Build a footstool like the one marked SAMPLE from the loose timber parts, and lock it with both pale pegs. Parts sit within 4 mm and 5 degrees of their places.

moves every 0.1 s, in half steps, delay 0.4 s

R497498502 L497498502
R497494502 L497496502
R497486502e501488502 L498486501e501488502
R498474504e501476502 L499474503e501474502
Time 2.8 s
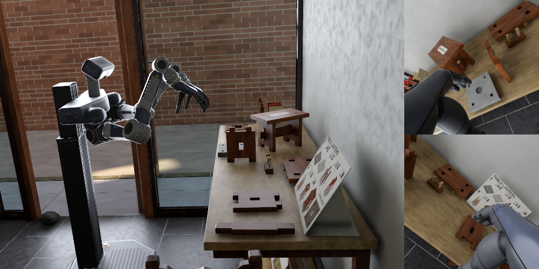C515 R482588679500600500600500503096t515488623i521606624m504606625r487607622l472604602e424601649 L486608790500600500400500497096t515512623i521394624m504394625r487393622l472396602e417602750

R498462504e501464502 L498464504e504466502
R497452502e502456503 L497454502e504460502
R497452502e502456503 L497454502e502458503
R499462503e501464502 L497462502e501464502
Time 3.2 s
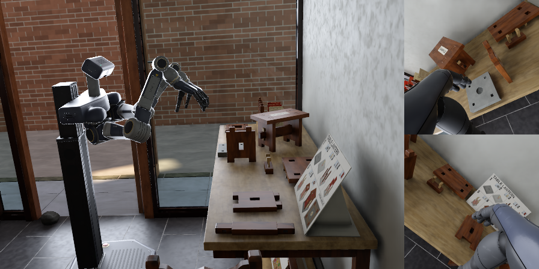C515 R482585679500600500600500503096t515488623i521606624m504606625r487607622l472604602e424598649 L487605790500600500400500497096t515512623i521394624m504394625r487393622l472396602e417599750

R499464503e501466502 L497464502e503466501
R497462502e501464502 L498462501e503464501
R497462502e500464500 L498462504e503464501
R497460502e500464500 L498462504e501462502
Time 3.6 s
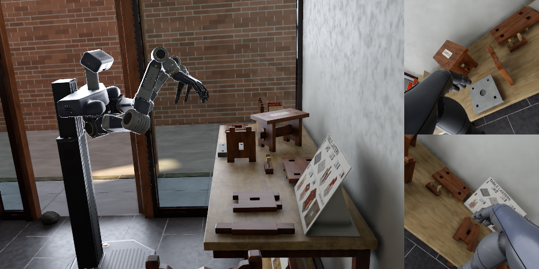C515 R482575680500600500600500503096t515488623i521606624m504606625r487607622l472604602e424588650 L486595790500600500400500497096t515512623i521394624m504394625r487393622l472396602e417590750

R497462502e501464502 L497462502e501464502
R498468504e503470501 L497468502e503470501
R498462504e503464501 L497464502e503464501
R497456502e500458500 L499458503e501458502
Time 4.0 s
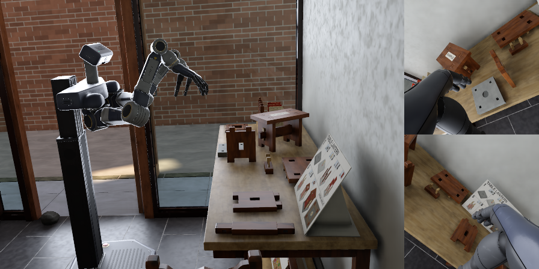C515 R482567679500600500600500503096t515488623i521606624m504606625r487607622l472604602e424580650 L486587790500600500400500497096t515512623i521394624m504394625r487393622l472396602e417581750

R497458502e500460500 L497458502e501460502
R497462502e501464502 L497462502e501462502
R498466504e503468501 L497466502e501468502
R498464504e503466501 L497464502e503466501
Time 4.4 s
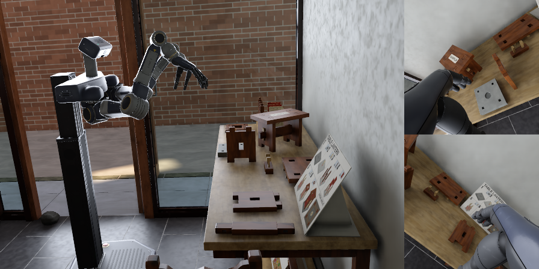C515 R482559679500600500600500503096t515488623i521606624m504606625r487607622l472604602e424571650 L487579790500600500400500497096t515512623i521394624m504394625r487393622l472396602e417573750

R498464501e502466499 L498466504e502464499
R497474502e501474497 L498476504e499472498
R497488502 L497488502
L498496501
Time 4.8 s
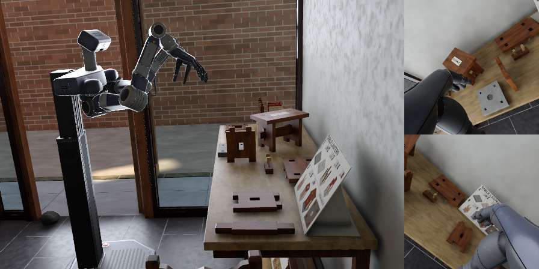C515 R482551680500600500600500503096t515488623i521606624m504606625r487607622l472604602e424563650 L486570790500600500400500497096t515512623i521394624m504394625r487393622l472396602e417565750

hold
R498496504
hold
hold
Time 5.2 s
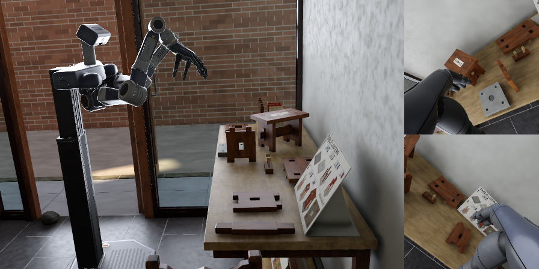C515 R482548679500600500600500503096t515488623i521606624m504606625r487607622l472604602e424560649 L486567790500600500400500497096t515512623i521394624m504394625r487393622l472396602e417561749

Le511512507
Le523528516
Le529538522
Le523530519
hold
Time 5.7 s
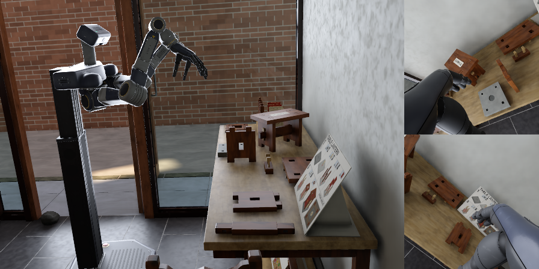C515 R482547679500600500600500503096t515488623i521606624m504606625r487607622l472604602e424560649 L486567790500600500400500497096t515512623i521394624m504394625r487393622l472396602e417562750

hold
hold
hold
hold
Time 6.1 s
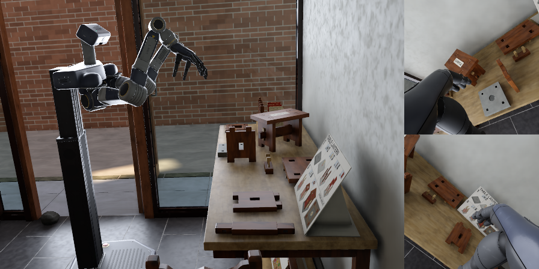C515 R482548679500600500600500503096t515488623i521606624m504606625r487607622l472604602e424560649 L487567790500600500400500497096t515512623i521394624m504394625r487393622l472396602e421568753

hold
B503496499
B508490498
B513485498
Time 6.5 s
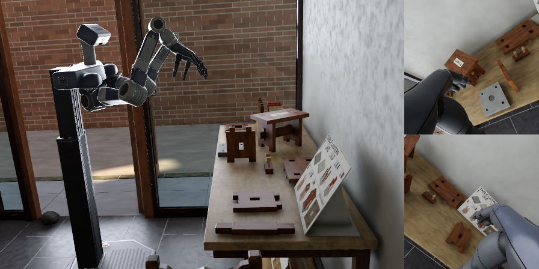C515 R482547679500600500600500503096t515488623i521606624m504606625r487607622l472604602e424560649 L486567790500600500400500497096t515512623i521394624m504394625r487393622l472396602e421568753

B517479497
B521473495
B526468494
B529464493
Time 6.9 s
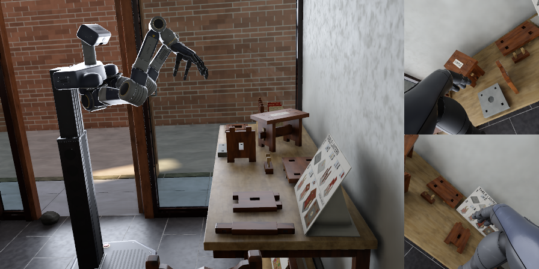C515 R484547676500600500600500502096t515488623i521606624m504606625r487607622l472604602e427560645 L489567787500600500400500498096t515512623i521394624m504394625r487393622l472396602e425568749

B532460493
B535457492
B538453492
B540450491
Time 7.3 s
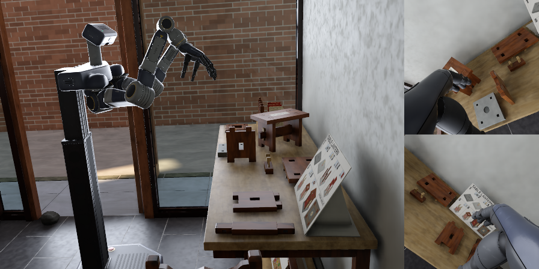C515 R495547660500600500600500501096t515488623i521606624m504606625r487607622l472604602e437560630 L502567770500600500400500499096t515512623i521394624m504394625r487393622l472396602e436568734

B542448491
B543447491
B543446490
B543446490
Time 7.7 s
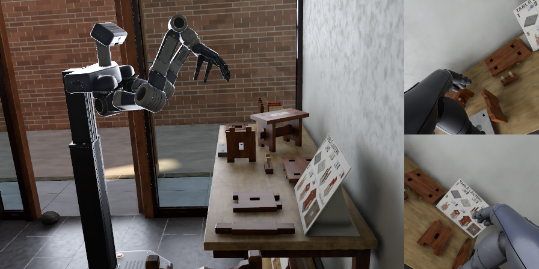C515 R509547636500600500600500498096t515488623i521606624m504606625r487607622l472604602e451560608 L520567746500600500400500502096t515512623i521394624m504394625r487393622l472396602e453568712

B543446491
B543447491
B541449491
B539452491
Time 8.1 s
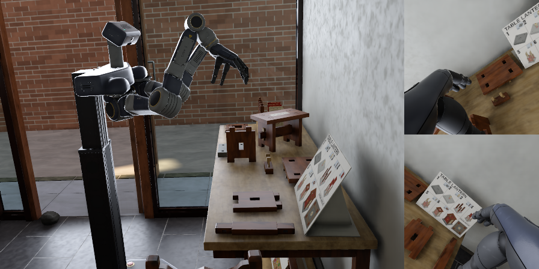C515 R526548607500600500600500495096t515488623i521606624m504606625r487607622l472604602e466560581 L539567717500600500400500505096t515512623i521394624m504394625r487393622l472396602e471568685

B536455492
B534459492
B531462493
B527467494
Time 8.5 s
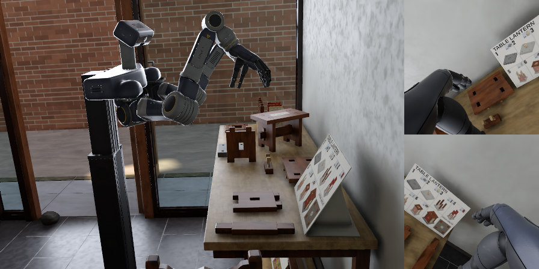C515 R541548579500600500600500492096t515488623i521606624m504606625r487607622l472604602e480560555 L557567689500600500400500508096t515512623i521394624m504394625r487393622l472396602e489568659

B523472495
B519477496
B514482497
B509488498
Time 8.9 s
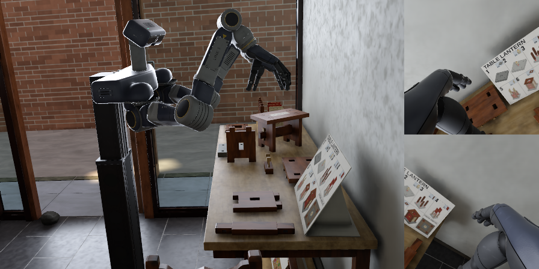C515 R552548558500600500600500490096t515488623i521606624m504606625r487607622l472604602e491560536 L570567667500600500400500510096t515512623i521394624m504394625r487393622l472396602e501568639

B505493499
hold
hold
hold
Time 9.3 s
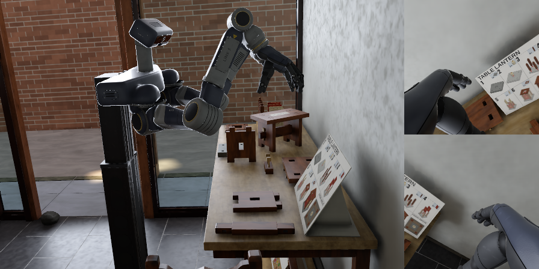C515 R556548548500600500599500489096t515488623i521606624m504606625r487607622l472604602e495560526 L576567657500600500401500511096t515512623i521394624m504394625r487393622l472396602e507568630

hold
hold
hold
hold
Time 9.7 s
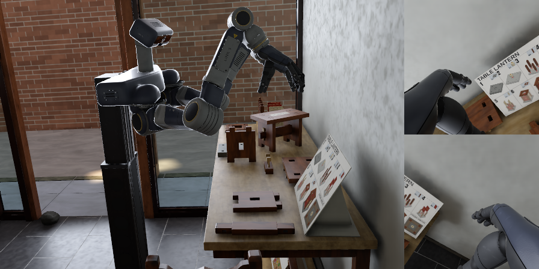C515 R556547548500600500599500489096t515488623i521606624m504606625r487607622l472604602e496560526 L576567657500600500401500511096t515512623i521394624m504394625r487393622l472396602e507568629

hold
hold
R498498504
L500494504501500497500
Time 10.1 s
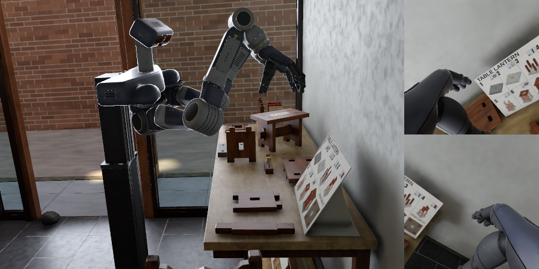C515 R557548547500600500599500489096t515488623i521606624m504606625r487607622l472604602e495560526 L577567656500600500401500511096t515512623i521394624m504394625r487393622l472396602e507568629

L503488510501502495500e508504507
L507480517499502491500e518502515
L511472526499502487500e523506519
L514464531502504483500e529508525
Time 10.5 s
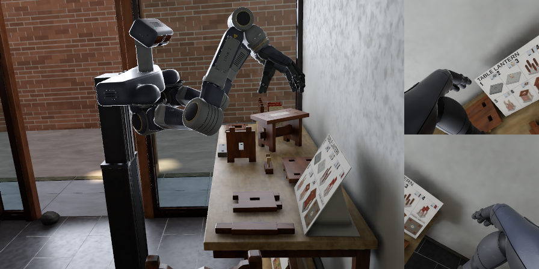C515 R557547548500600500599500489096t515488623i521606624m504606625r487607622l472604602e496560526 L577567657501600500401500511096t515512623i521394624m504394625r487393622l472396602e507568629

L516458535504504479500e531508529
L515452538506506475500e534512534
L513444539510508473500e538514541
L511438542513510471500e544512551
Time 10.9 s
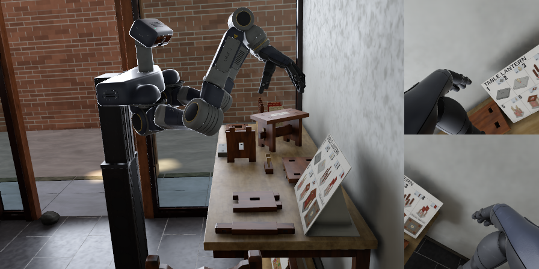C515 R557547548500600500599500489096t515488623i521606624m504606625r487607622l472604602e496560526 L580561661510599501401510513096t515512623i521394624m504394625r487393622l472396602e512569633

L509436543516512468500e543512558
L505434544520512467500e543516563
L502434538526514469500e544512572
Re501498502 L498436532531516470500e539512579
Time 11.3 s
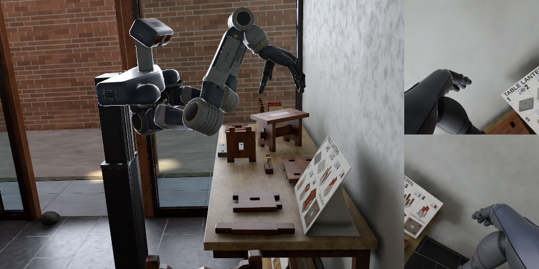C515 R557547547500600500599500489096t515488623i521606624m504606625r487607622l472604602e495560525 L584548670530595508406528521096t515512623i521394624m504394625r487393622l472396602e520570642

Re500500500 L493444527537518472500e536516586
L490454519543522475500e530514591
L490468511548524479500e524518597
L490484506551524484500e517518601
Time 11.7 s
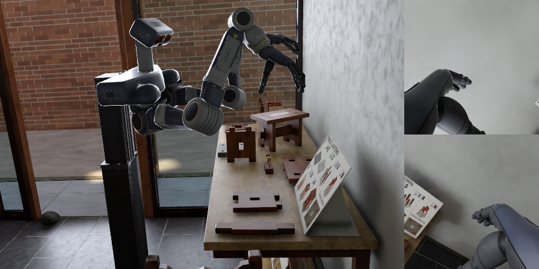C515 R557548548500600500599500489096t515488623i521606624m504606625r487607622l472604602e495560526 L586533678553582521418544538096t515512623i521394624m504394625r487393622l472396602e529573658

L492502502555524491500e510516608
L495518503554526497500e500514616
L499534510549524501500e490516614
L500550516544524504500e480520616
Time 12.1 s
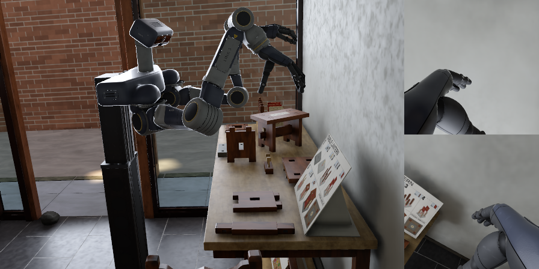C515 R557547548500600500599500489096t515488623i521606624m504606625r487607622l472604602e495560525 L585525681570560537434536566096t515512623i521394624m504394625r487393622l472396602e535576679

L499566519538524510500e467518619
L497584523533524518500e460516609
L490598527530524524500e449514606
L482610529524524530500e442516599
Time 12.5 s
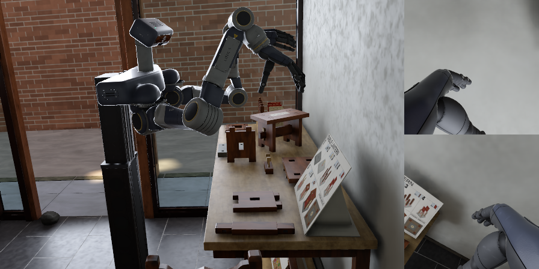C515 R557547548500600500599500489096t515488623i521606624m504606625r487607622l472604602e495560525 L585532682578544545448505585096t515512623i521394624m504394625r487393622l472396602e533579705

L473616532517522534500e433512592
L462618534511522538500e430514582
L451616535504520539500e425514574
L443612533498518540500e423512566
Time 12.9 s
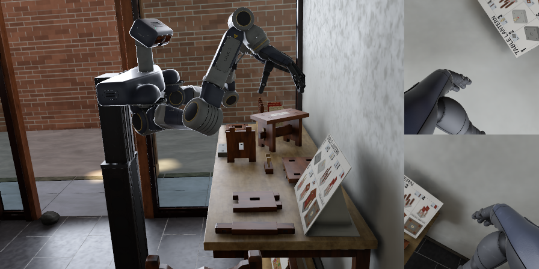C515 R557547548500600500599500489096t515488623i521606624m504606625r487607622l472604602e495560525 L584553688578547542466476591096t515512623i521394624m504394625r487393622l472396602e522583729

L437604530494516541500e424510556
L432596526488512539500e427510545
L428584519484510537500e429508537
L426570513483508535500e436510528
